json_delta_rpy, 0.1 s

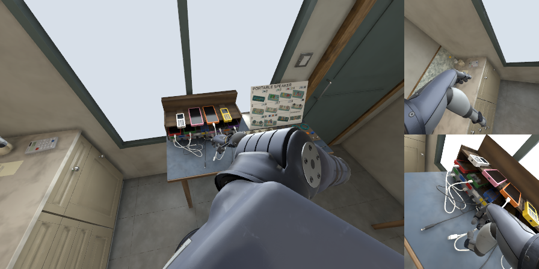R 314 -482 68, 7 7 -100, 95 -32 4, 8, tips 17 30 107, 18 63 108, 7 43 74, -10 40 66, -22 39 59. L 607 60 520, 0 0 -100, -100 0 0, 96, tips 15 12 123, 21 -106 124, 4 -106 125, -13 -107 122, -28 -104 102. Base. Head -53 50. Camera 96 -62 756, 39 -51 -76, -79 -61 0

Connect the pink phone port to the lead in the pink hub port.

{"right": {"position": {"x": -1.8, "y": 2.6, "z": -5.6}, "rotation": {"roll": -0.1, "pitch": 0.1, "yaw": 5.1}}}
